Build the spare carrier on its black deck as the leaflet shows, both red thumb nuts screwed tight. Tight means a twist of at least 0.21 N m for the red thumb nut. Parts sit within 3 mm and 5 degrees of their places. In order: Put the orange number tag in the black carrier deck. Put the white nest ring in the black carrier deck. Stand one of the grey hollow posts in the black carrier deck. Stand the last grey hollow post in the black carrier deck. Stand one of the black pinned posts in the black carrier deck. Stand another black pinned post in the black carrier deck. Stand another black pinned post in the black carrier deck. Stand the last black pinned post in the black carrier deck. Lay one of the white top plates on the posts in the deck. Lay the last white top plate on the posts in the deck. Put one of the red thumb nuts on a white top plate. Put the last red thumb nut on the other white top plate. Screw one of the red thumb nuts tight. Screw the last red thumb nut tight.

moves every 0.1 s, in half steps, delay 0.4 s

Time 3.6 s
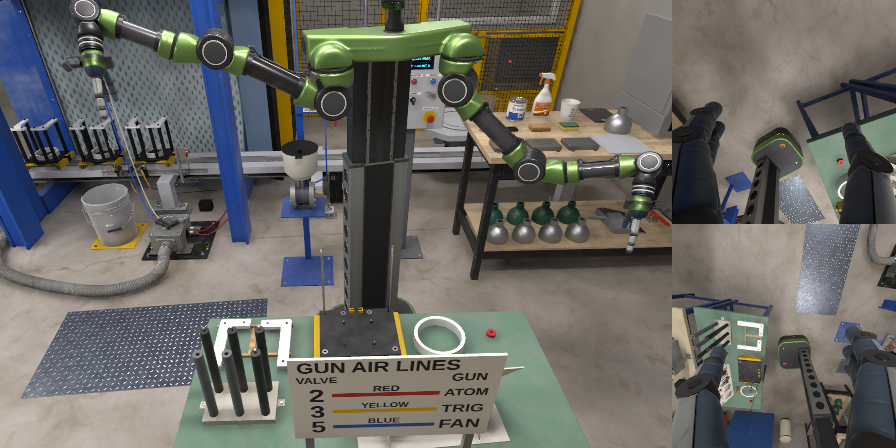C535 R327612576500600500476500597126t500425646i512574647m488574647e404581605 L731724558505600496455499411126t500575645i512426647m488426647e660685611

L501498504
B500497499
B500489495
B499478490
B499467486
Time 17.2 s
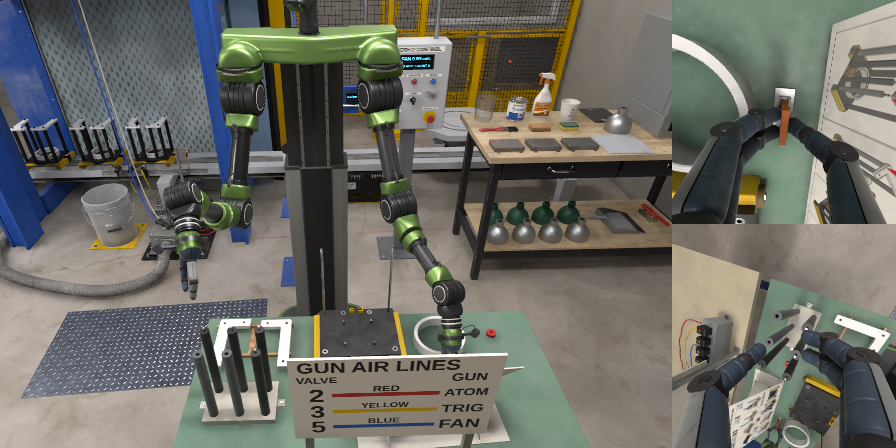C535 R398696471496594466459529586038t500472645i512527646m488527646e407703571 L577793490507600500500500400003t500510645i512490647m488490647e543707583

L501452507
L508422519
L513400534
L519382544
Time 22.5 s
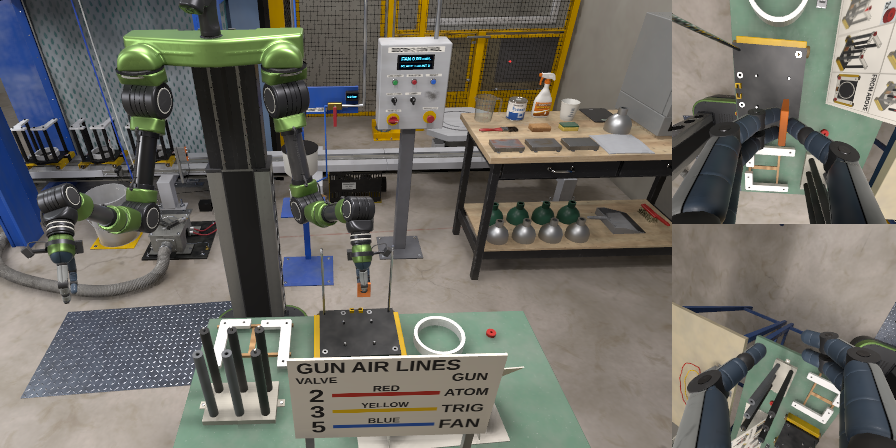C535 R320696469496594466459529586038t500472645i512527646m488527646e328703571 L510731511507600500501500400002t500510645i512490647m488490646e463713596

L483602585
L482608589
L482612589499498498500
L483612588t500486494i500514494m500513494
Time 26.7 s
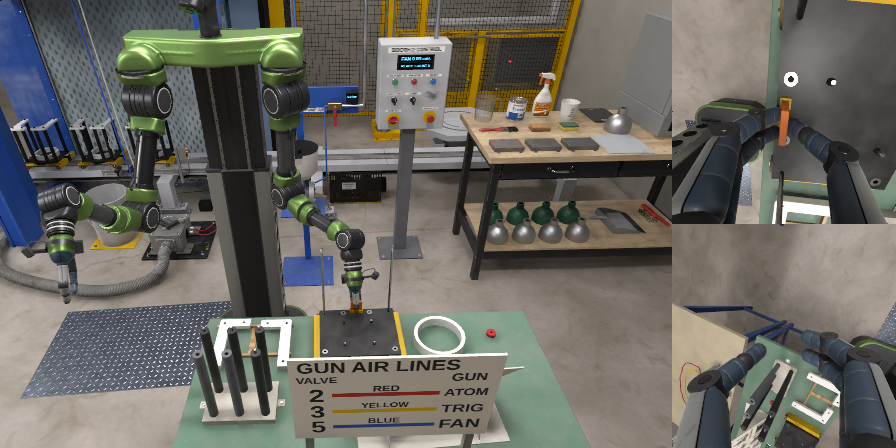C535 R320696469496594466459529586038t500472645i512527646m488527646e328703570 L506781544507600505503505400004t500511646i512490647m488490647e443717626

Lt500507500
hold
L497498503i500499500m500499500
L497480503t500504500i500496500m500496500
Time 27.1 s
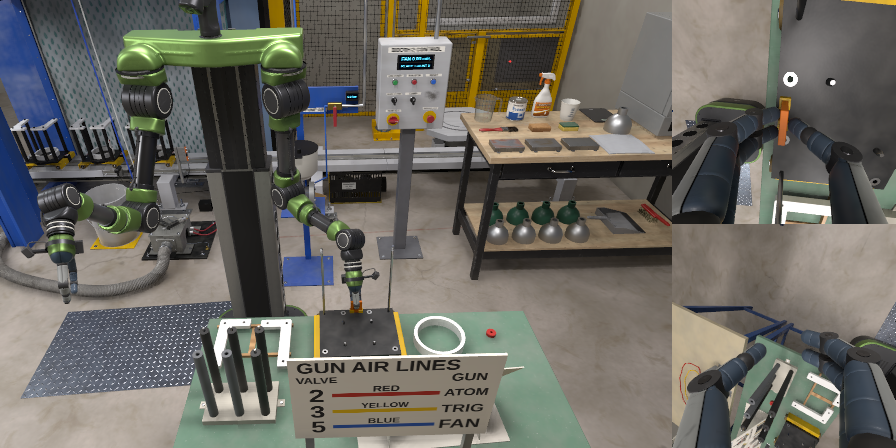C535 R321696469496594466459529586038t500472645i512527646m488527646e328703570 L506781544507600505503505400012t500515646i512486647m488486647e443717626

L501456504
L524448525495498494500m500497500
L553454552487498488500
L579466577479496481500
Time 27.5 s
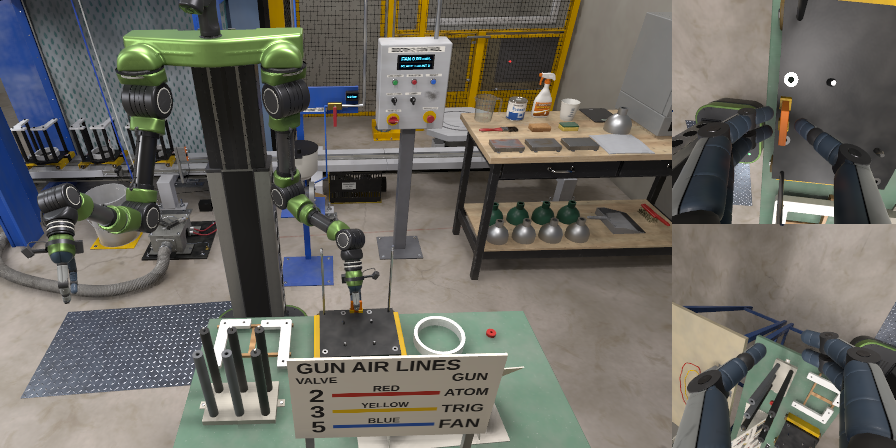C535 R320696469496594466459529586038t500472645i512527646m488527646e328703570 L506781545507600505503505400023t500521646i512480647m488480647e443717627

L592472589474496475500
L604476587474496475500
L615482578476496475500
L624494552479496479500
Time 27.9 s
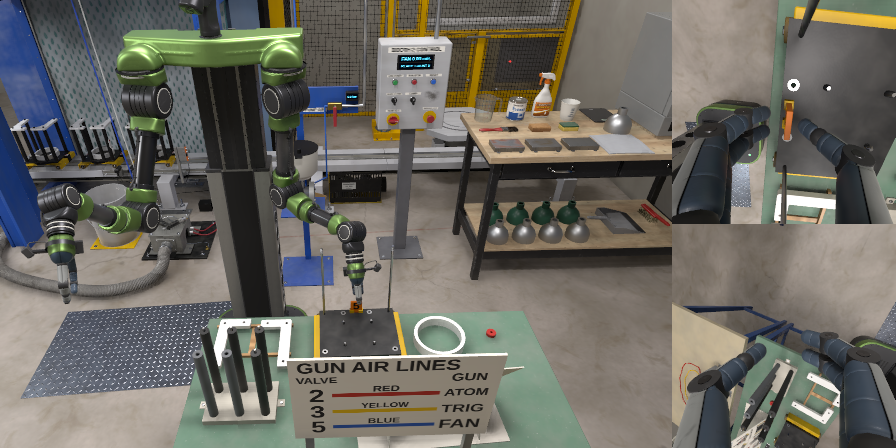C535 R321696469496594466459529586038t500472645i512527646m488527646e328703570 L511773549511599501504500400030t500524646i512477647m488477647e439716629

L629508521482496482500
L626522487484494485500
L620534458485494486500
L610542438
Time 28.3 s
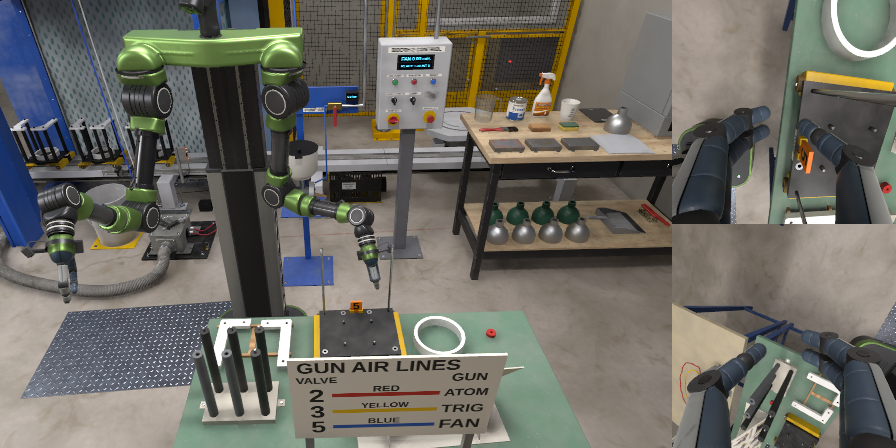C535 R320696469496594466459529586038t500472645i512527646m488527646e328703570 L529769562523596486505485401030t500524646i512477647m488477647e436716626

L604546424495496497500
L596546418500498503500
L590544418507498508500
L574538426508500509500
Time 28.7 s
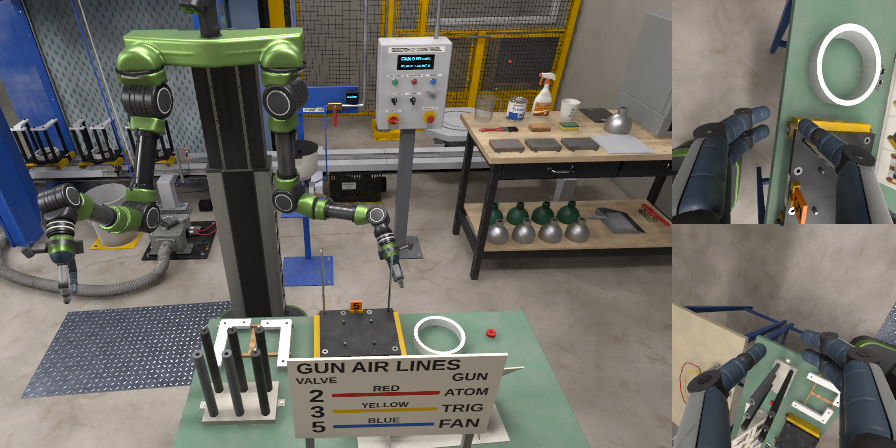C535 R321696469496594466459529586038t500472645i512527646m488527646e328703570 L550773559532592478506475403030t500524646i512477647m488477647e451717619

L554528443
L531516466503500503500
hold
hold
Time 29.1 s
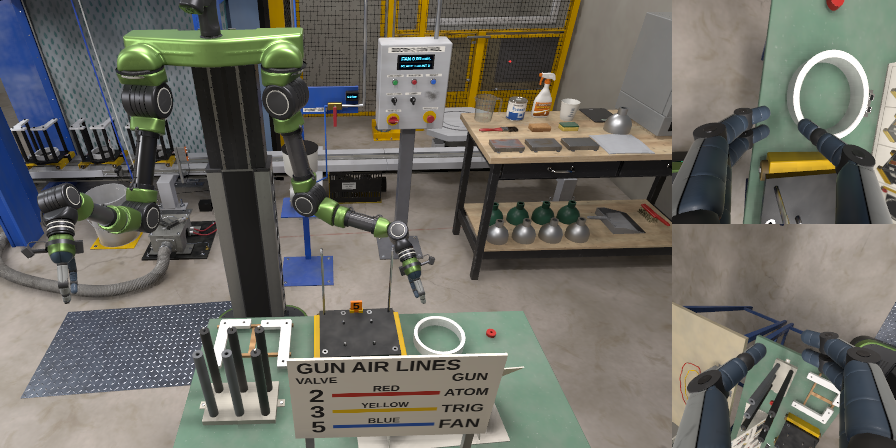C535 R321696469496594466459529586038t500472645i512527646m488527646e328703570 L567781546530593479508476403030t500524646i512477647m488477647e472713610

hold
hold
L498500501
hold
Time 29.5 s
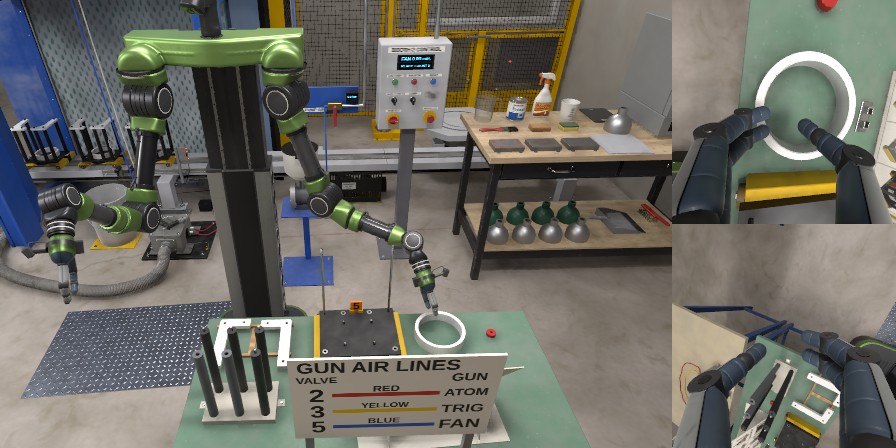C535 R321696469496594466459529586038t500472645i512527646m488527646e328703571 L573784540528594481508478403030t500524646i512477647m488477647e478711606

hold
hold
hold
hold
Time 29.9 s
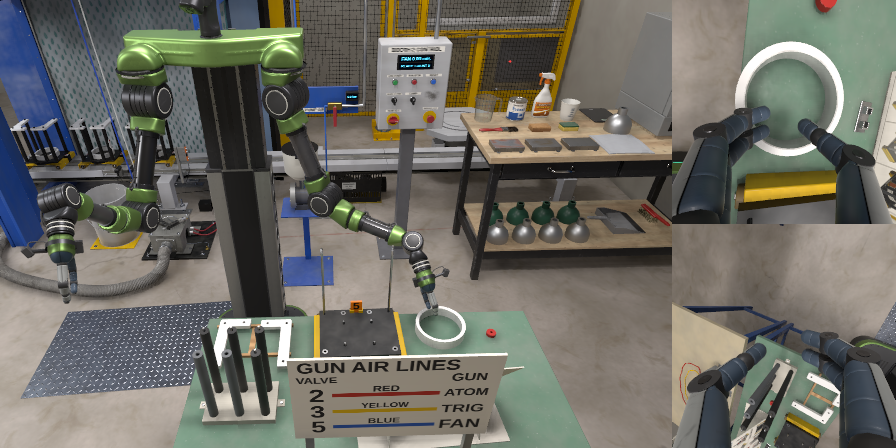C535 R320696469496594466459529586038t500472645i512527646m488527646e328703571 L573784540528594481508478403030t500524646i512477647m488477647e479711606

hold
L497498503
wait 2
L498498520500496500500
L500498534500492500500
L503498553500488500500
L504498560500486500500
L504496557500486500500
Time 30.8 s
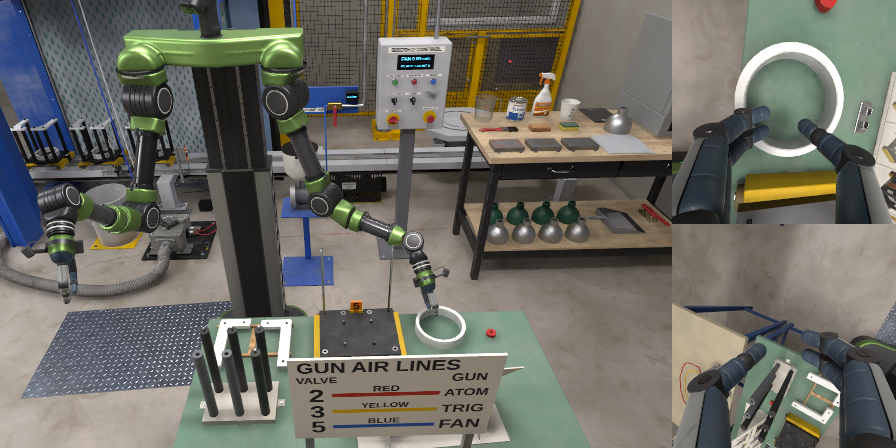C535 R321696469496594466459529586038t500472645i512527646m488527646e328703570 L573784540528594481508478403030t500524646i512477647m488477647e478711606

L502498546500490500500
L501498528
hold
hold
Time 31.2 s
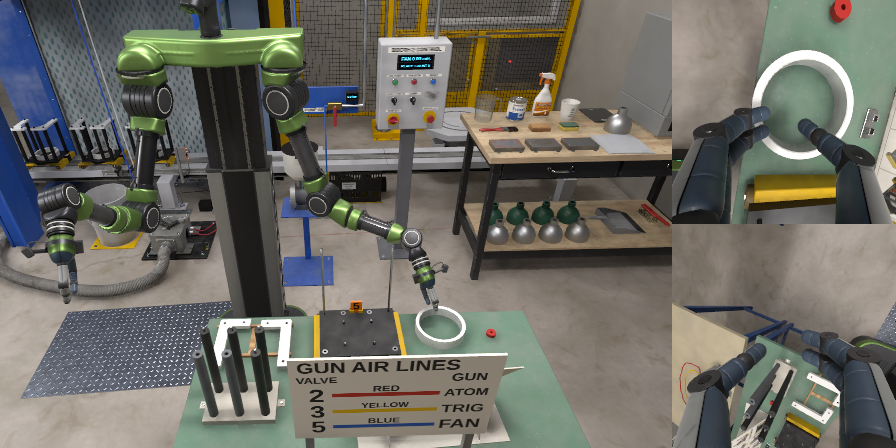C535 R320696469496594466459529586038t500472645i512527646m488527646e328703571 L574784548529594483515478404030t500524646i512477647m488477647e475712609

hold
hold
hold
hold
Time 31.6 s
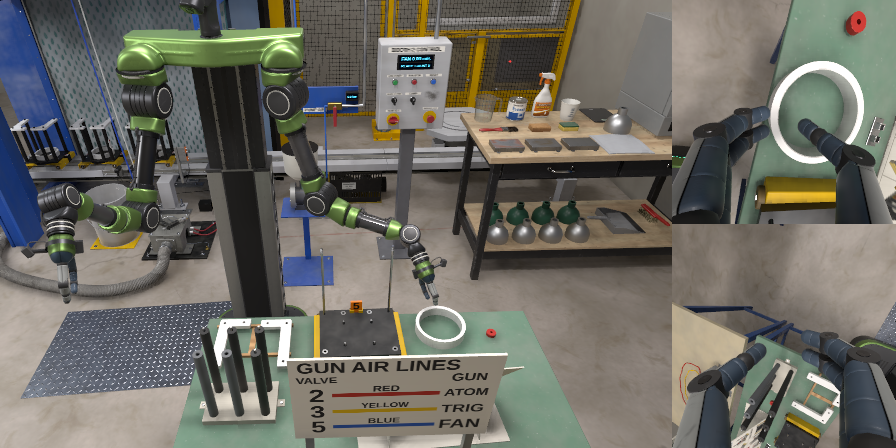C535 R321696469496594466459529586038t500472645i512527646m488527646e328703570 L574784552530594484518478404030t500524646i512477647m488477647e474713610

L497518505499498498500
L498540507
L498558507
L498566504
L498560504
L495550504
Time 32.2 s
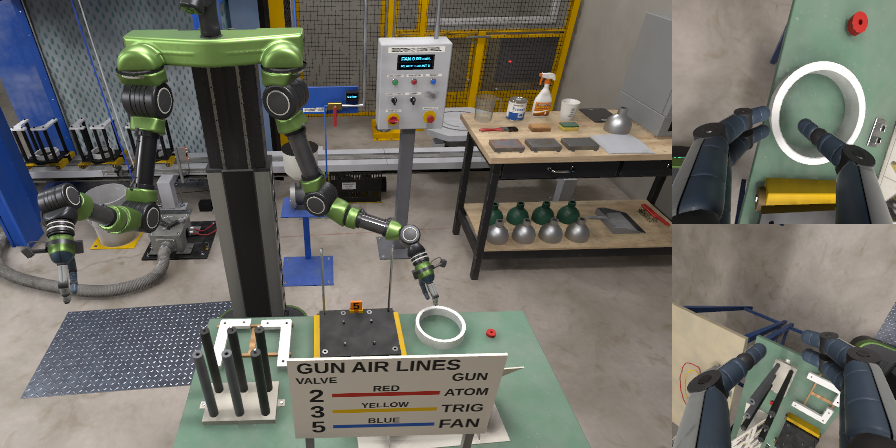C535 R320696469496594466459529586038t500472645i512527646m488527646e328703570 L574787552530594484518478404030t500524646i512477647m488477647e475713610

L495530504502498499500
L495514504
hold
hold
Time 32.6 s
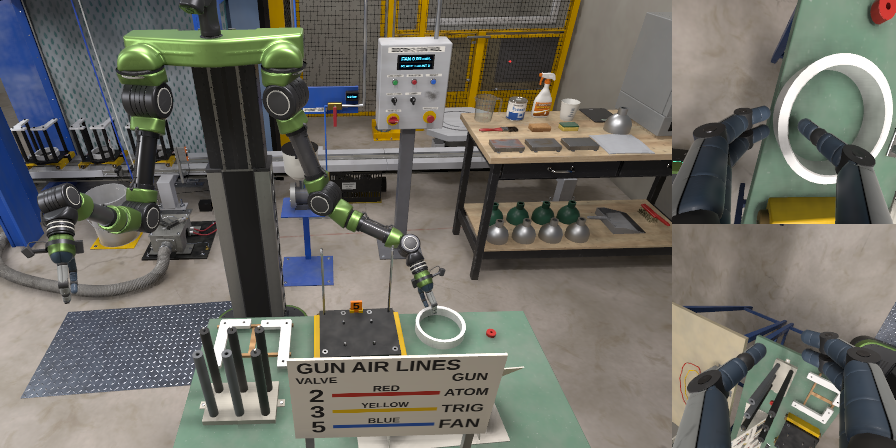C535 R321696469496594466459529586038t500472645i512527646m488527646e328703570 L574797553530594484518478404030t500524646i512477647m488477647e479711609

hold
hold
Lt500494500i500506500m500506500
hold
Lt500494500i500506500m500506500
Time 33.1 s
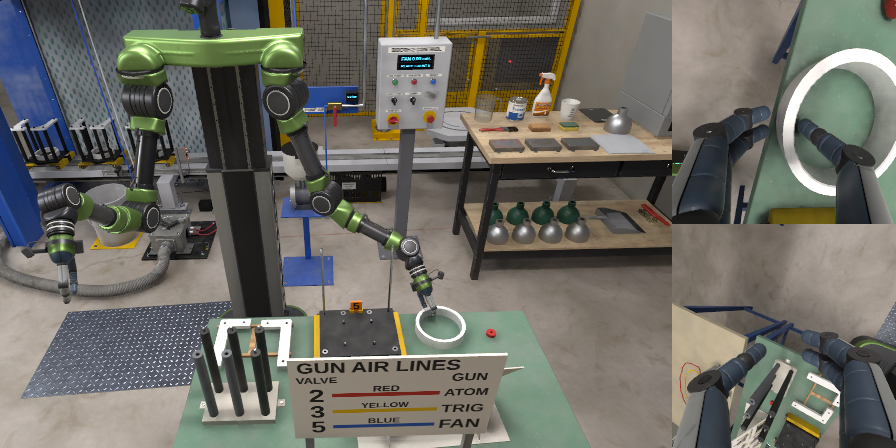C535 R320696469496594466459529586038t500472645i512527646m488527646e328703570 L574799553531594485519478404030t500524646i512477647m488477647e479711608

Lt500494500i500506500m500506500
Lt500494500i500506500m500506500
Lt500494500i500506500m500506500
Lt500499500i500506500m500506500
Li500506499m500501499
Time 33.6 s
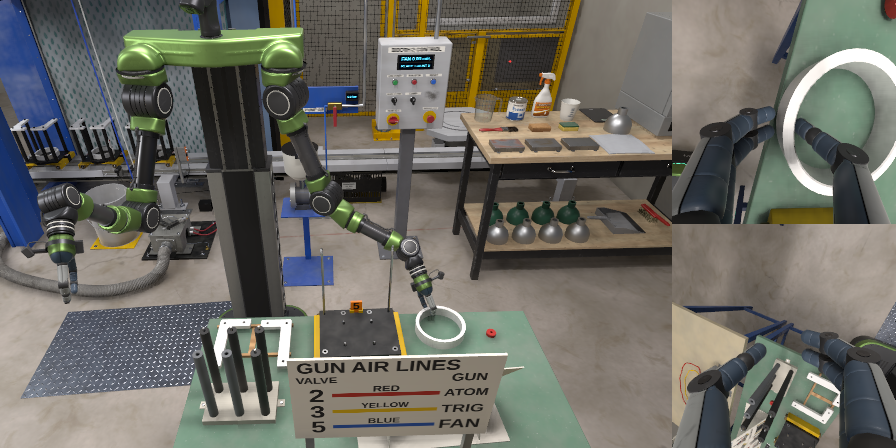C535 R321696469496594466459529586038t500472645i512527646m488527646e328703570 L574799553531594485519478404017t500517646i512483647m488484647e480711608

Lt500497499i500502499m500503499
Lt500485494i500509496m500510496
Lt500475487i500516492m500518492
Lt500469481i500523488m500524488
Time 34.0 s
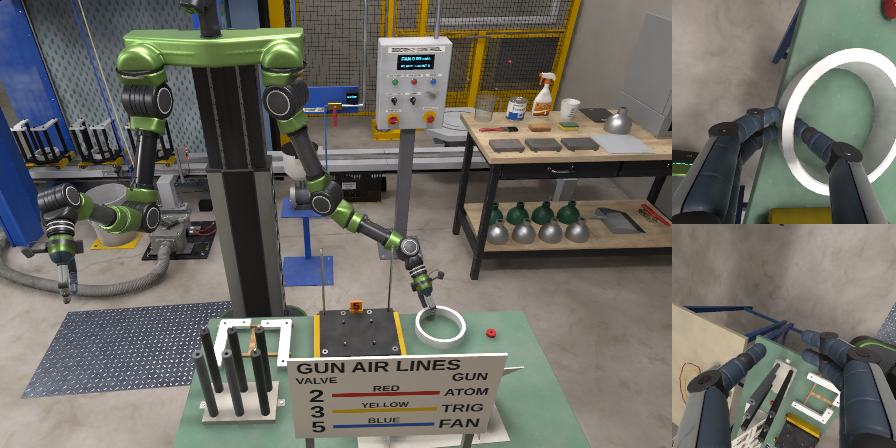C535 R320696469496594466459529586038t500472645i512527646m488527646e328703570 L574799553531594485519478404009t500515646i512490647m488488647e479711608

Lt500471482
hold
Lt500472483
hold
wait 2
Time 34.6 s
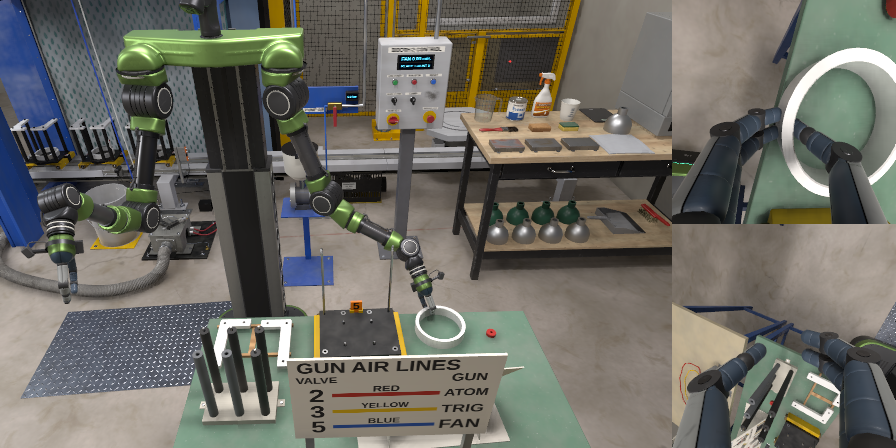C535 R321696469496594466459529586038t500472645i512527646m488527646e328703570 L574799553531594485519479404005t500512645i512490646m488489646e480711608

hold
L497494500
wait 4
L496470501
L493440498497504500500
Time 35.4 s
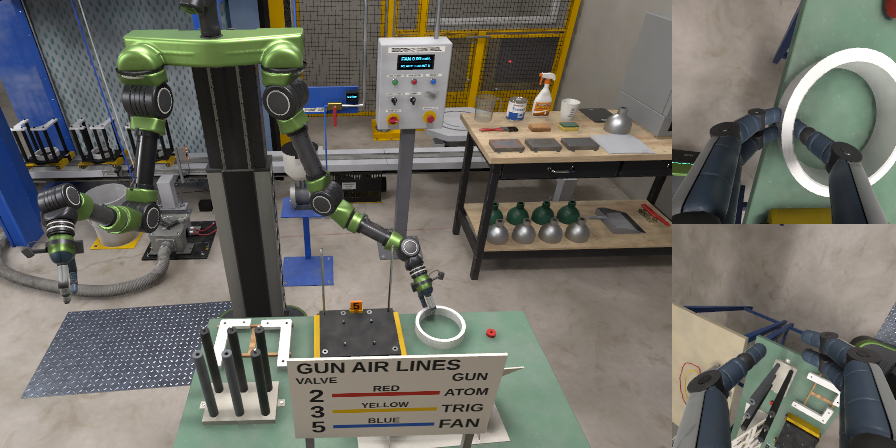C535 R321696469496594466459529586038t500472645i512527646m488527646e328703570 L574799553531594485519479404005t500512645i512490646m488489647e480711608

L491404492497512500500
L488378489497520500500
L485362486500526500500
L484356485500530500500
L481354484500532500500
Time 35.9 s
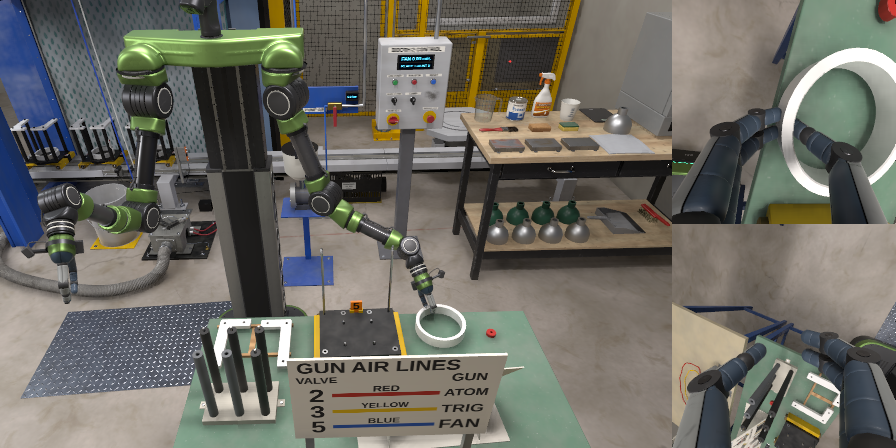C535 R321696469496594466459529586038t500472645i512527646m488527646e328703570 L574794552531594485518478404005t500512645i512490646m488489647e476712609

L480356483498532501500
L475356480498532501500
L469358476498532501500
L457362471498532501500
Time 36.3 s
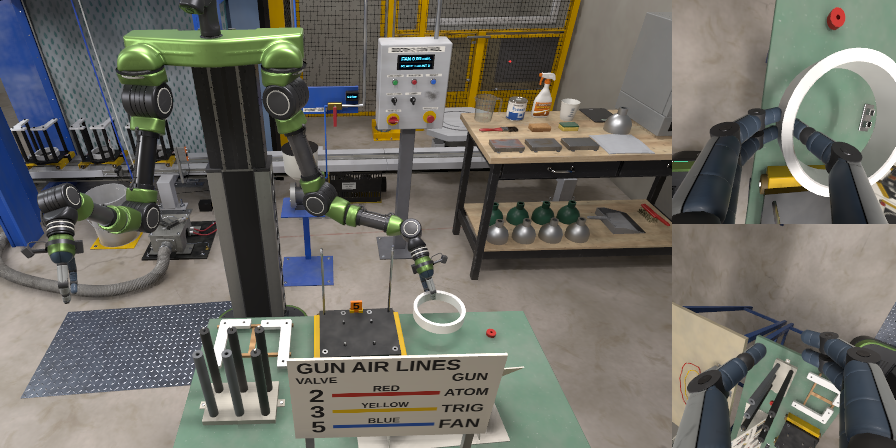C535 R320696469496594466459529586038t500472645i512527646m488527646e328703571 L572772549528594480504478402005t500512645i512490646m488489647e473713611

L447366466498532501500
L435374461498532501500
L423384456498532501500
L407400450498532501500
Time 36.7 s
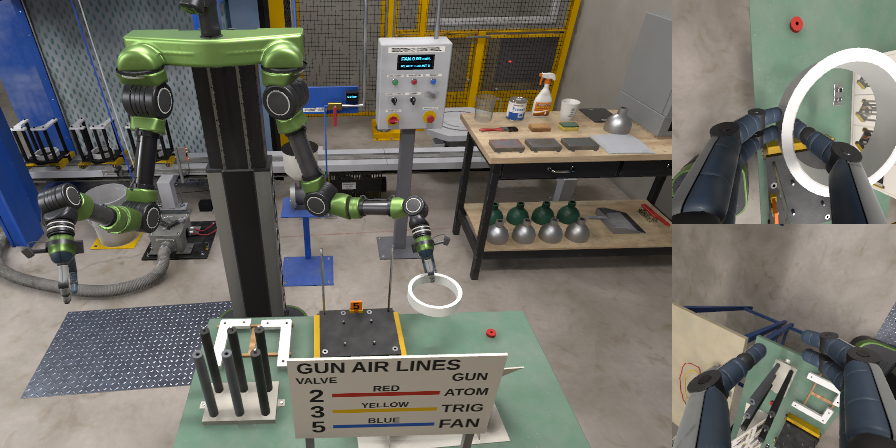C535 R321696469496594466459529586038t500472645i512527646m488527646e328703570 L568749545524594476487478403005t500511645i512490646m488489647e476712610

L394416446498534501500
L381438444498534501500
L374458442498534501500
L369488446498532501500
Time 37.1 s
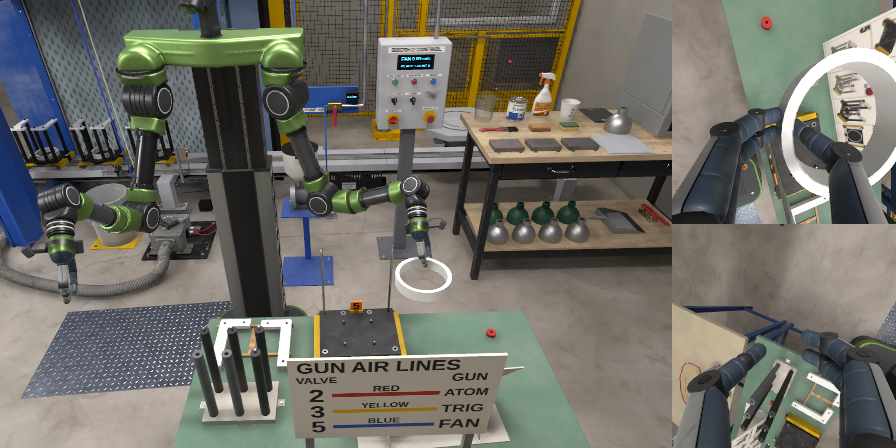C535 R321696469496594466459529586038t500472645i512527646m488527646e328703570 L557729539520594472470479407005t500511645i512490646m488489647e477711607

L370518453498532501500
L386560471498526501500
L406592488498518501500
L436618508
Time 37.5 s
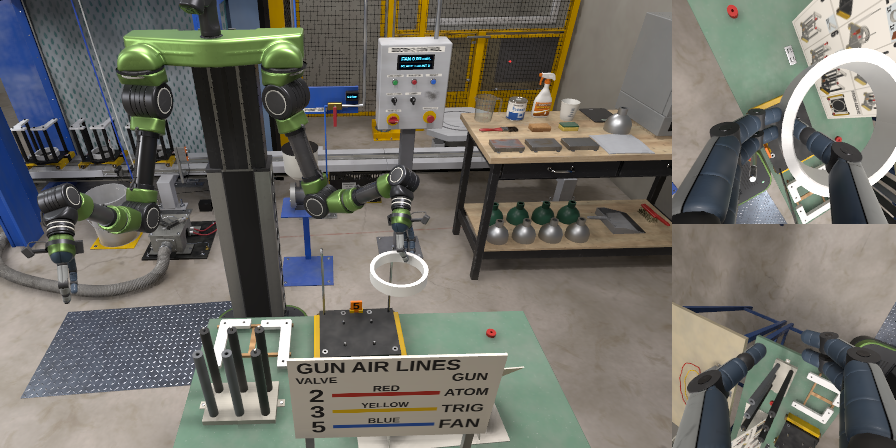C535 R320696469496594466459529586038t500472645i512527646m488527646e328703571 L539719529514594469453479414005t500511645i512490646m488489647e473712604

L457632521
L478638532498502501500
L488638539
L497636539
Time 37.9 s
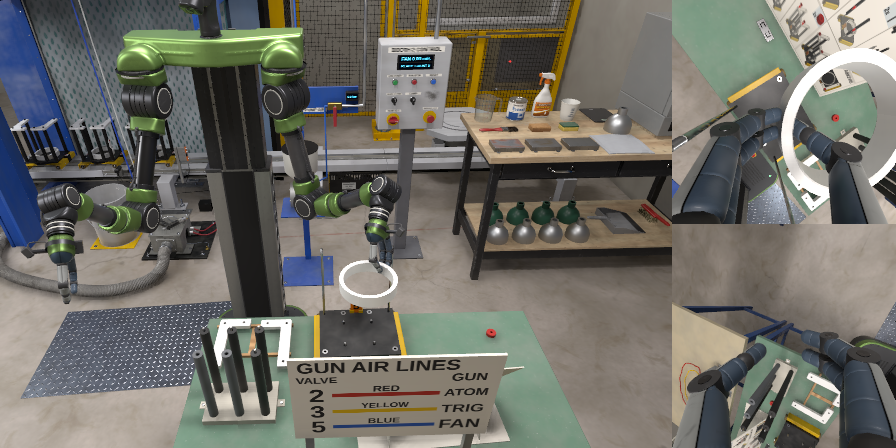C535 R320696469496594466459529586038t500472645i512527646m488527646e328703571 L521729524510594468442479421005t500511645i512490646m488489647e462715609

L500632540
L501622538
L502608536t500473485i500523488m500524488
L501590528
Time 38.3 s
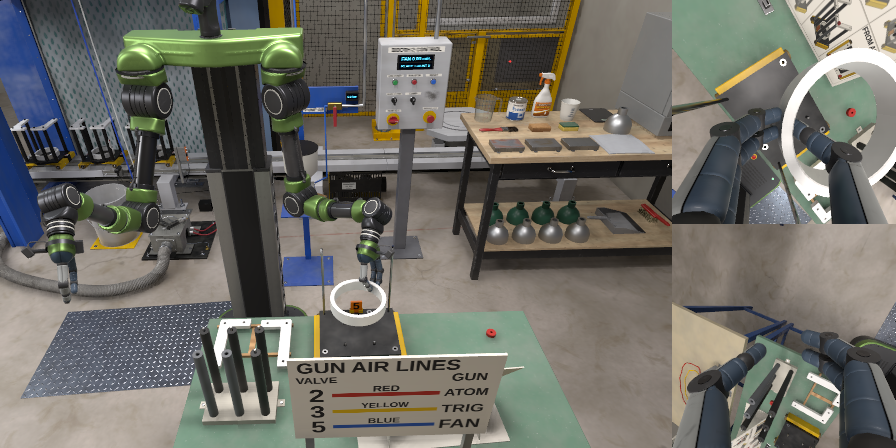C535 R321696469496594466459529586038t500472645i512527646m488527646e328703571 L517752528509594467441479422005t500511645i512490646m488489647e454717616

L500570521
L499544511
hold
hold
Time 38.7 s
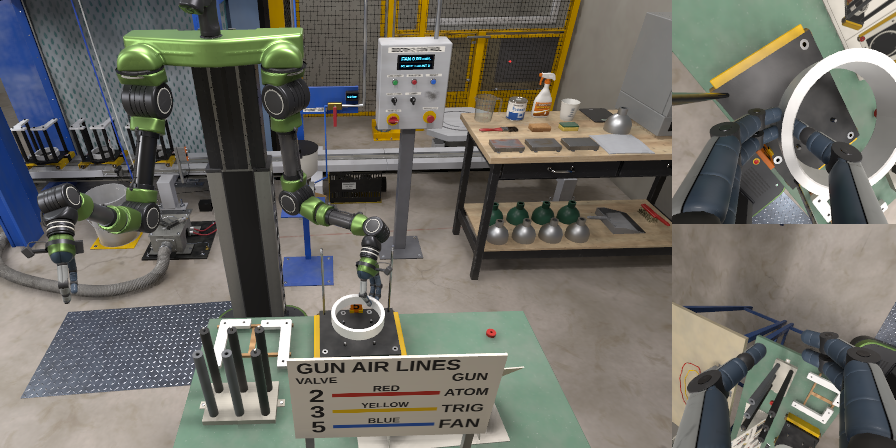C535 R321696469496594466459529586038t500472645i512527646m488527646e328703570 L518772534509594467441478422005t500512645i512490646m488489646e451717618

hold
hold
L498498504498500501500
hold
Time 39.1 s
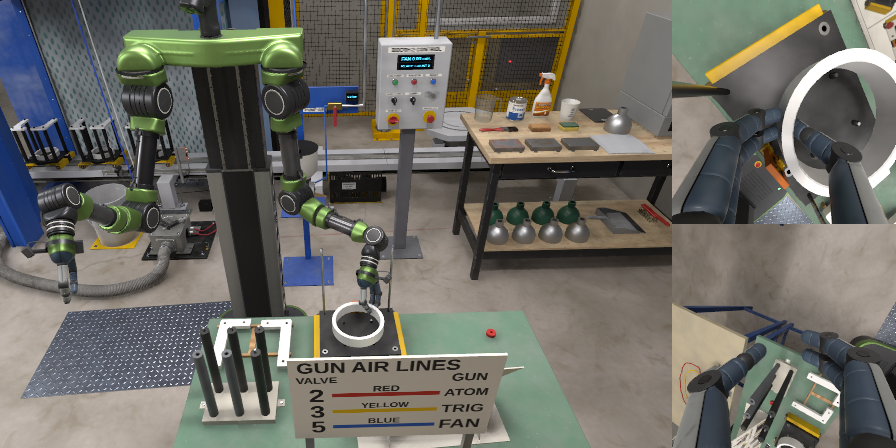C535 R321696469496594466459529586038t500472645i512527646m488527646e328703570 L518779535509594467441479422005t500512645i512490646m488489646e452717618

hold
L497498503
hold
hold
hold
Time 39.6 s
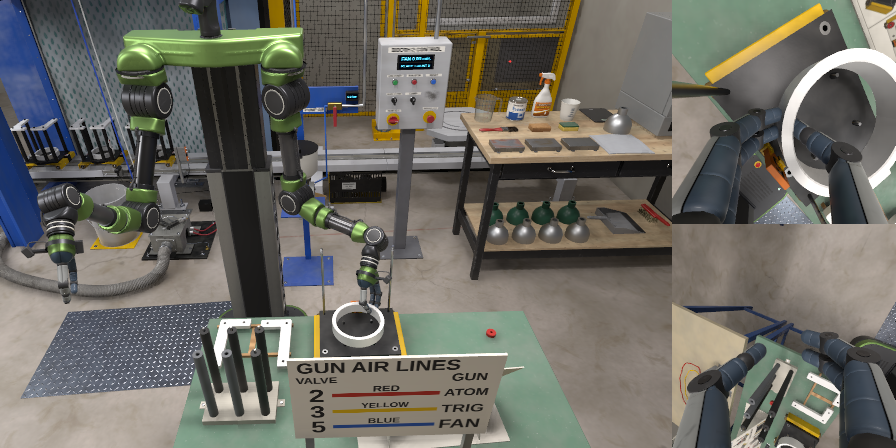C535 R321696469496594466459529586038t500472645i512527646m488527646e328703570 L518779536509594467441478422005t500512645i512490646m488489646e452717618

hold
L497500503
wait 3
L500508503500500500500
L503518503502500499500
L503526503
L500528503
L497528503
L497524503
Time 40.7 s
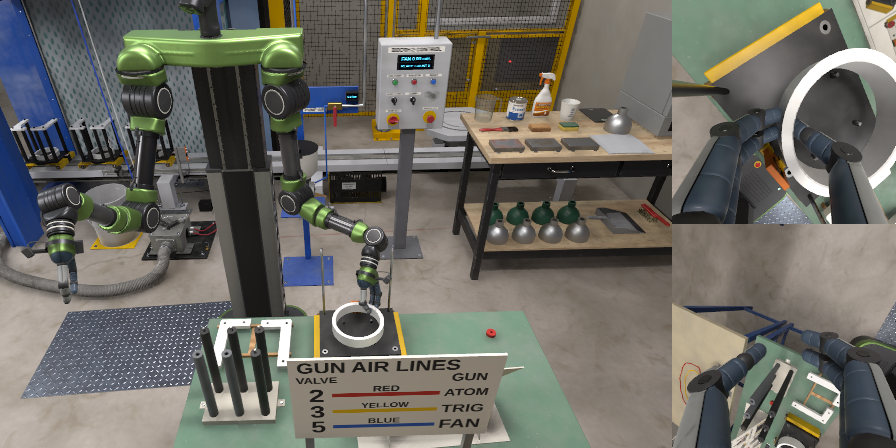C535 R320696469496594466459529586038t500472645i512527646m488527646e328703570 L518780536509594467441479422005t500512645i512490646m488489646e452717618

L497516503
hold
hold
hold
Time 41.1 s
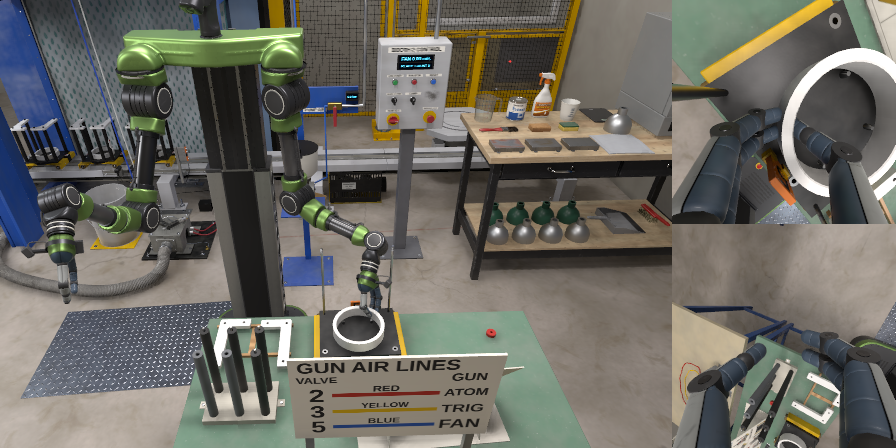C535 R321696469496594466459529586038t500472645i512527646m488527646e328703570 L519785536509594468441480422005t500512645i512490646m488489646e453717617

R497502503
hold
L498502501500500500500t500485494i500512495m500513495
Lt500499500i500501500m500501500
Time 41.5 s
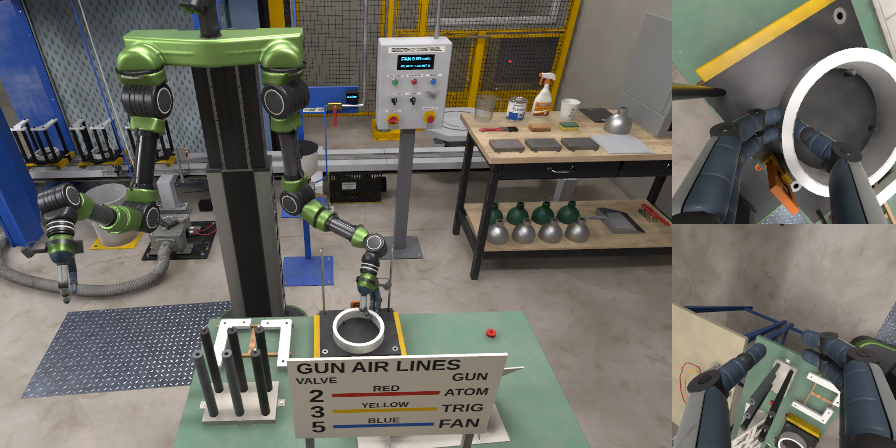C535 R320696469496594466459529586038t500472645i512527646m488527646e328703570 L518786536509594468441480422005t500512645i512490646m488489646e453717617

Lt500501500i500499500m500499500
L498502501t500502500i500497500m500497500
Lt500503499i500496499m500496499
Lt500508500i500491500m500492500
Lt500510500i500489500m500490500
Lt500507500m500493500
Li500496500m500494500
R504504502 L498490504t500505500i500494500m500492500
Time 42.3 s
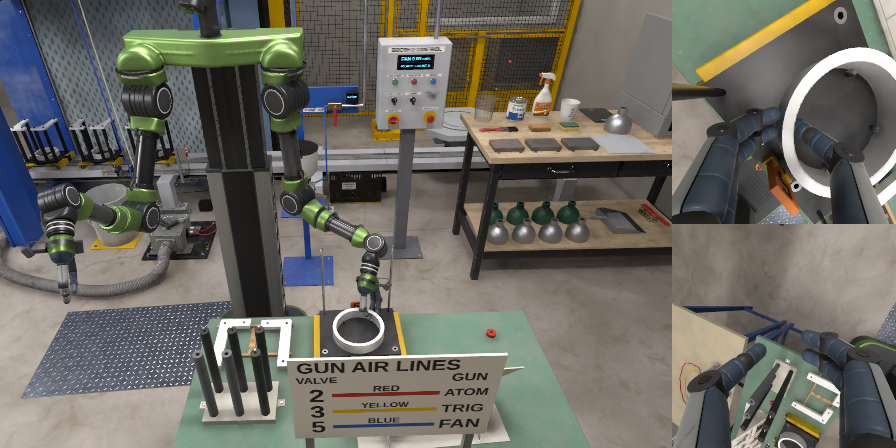C535 R320696469496594466459529586038t500472645i512527646m488527646e328703571 L519787536509594468441480422013t500516645i512487646m488485646e453717617

R526512496500496500500 L498466504t500507500i500493500m500489500
R552524490499494498500 L491442505m500492500
R579536485496490498500 L475426511m500497500
R601544482492488497500 L457418521m500501500
